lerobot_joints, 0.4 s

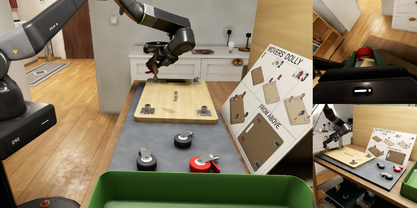R joints -42 66 41 50 96 -95, 438 515 125, -72 37 -59, 61 74 -29, 49. Torso joints 505. Camera 759 -538 400, -26 88 -40, 96 28 0
{"j1.pos": -42.3, "j2.pos": 65.7, "j3.pos": 41.1, "j4.pos": 49.6, "j5.pos": 95.9, "j6.pos": -95.1, "grip.pos": 44, "t1.pos": 504.6}

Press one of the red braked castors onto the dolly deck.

{"j1.pos": -42.3, "j2.pos": 67.8, "j3.pos": 41.0, "j4.pos": 49.4, "j5.pos": 94.6, "j6.pos": -96.6, "grip.pos": 32, "t1.pos": 504.6}
